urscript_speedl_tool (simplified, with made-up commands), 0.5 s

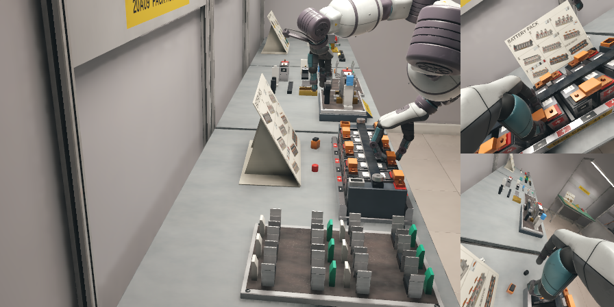R 312 433 1851, 0 100 0, 55 0 84, 25, tips 21 26 153, 22 89 154, 8 54 93. L 472 554 1466, -1 100 5, 99 1 -17, 20, tips 23 -38 153, 34 -78 155, 9 -79 154. Base. Camera 660, 0 35 94, 100 0 0

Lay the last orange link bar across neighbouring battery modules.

right: speedl(in_tool([0.000, 0.000, 0.000, 0.00, 0.00, 0.00]), a=5)
right: rq_move(202)
right: set_thumb([0.000, 0.000, 0.000])
right: set_index([0.000, 0.000, 0.000])
right: set_middle([0.000, 0.000, 0.000])
left: speedl(in_tool([0.001, -0.001, -0.012, 0.00, 0.00, 0.00]), a=5)
left: rq_move(210)
left: set_thumb([-0.003, 0.032, 0.008])
left: set_index([0.003, -0.022, 0.006])
left: set_middle([0.001, -0.013, 0.005])
set_base([0.000, 0.000, 0.000])
